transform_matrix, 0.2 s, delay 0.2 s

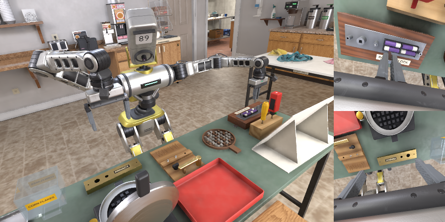R 384 -295 335, 0 0 -100, 0 -100 0, 110. L 336 571 148, 0 -1 -100, 1 -100 1, 7. Base. Camera 994 -418 671, -77 43 -47, 52 85 -8
right matrix: 1.000 -0.001 0.001 0.384 -0.001 -1.000 0.000 -0.295 0.001 0.000 -1.000 0.335; gripper: 0.110
left matrix: 1.000 0.010 0.001 0.336 0.010 -1.000 -0.014 0.571 0.000 0.014 -1.000 0.148; gripper: 0.007
base: 0.000 0.000 0.000

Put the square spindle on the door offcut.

left matrix: 1.000 0.010 0.004 0.331 0.010 -1.000 0.003 0.653 0.004 -0.003 -1.000 0.135; gripper: 0.000
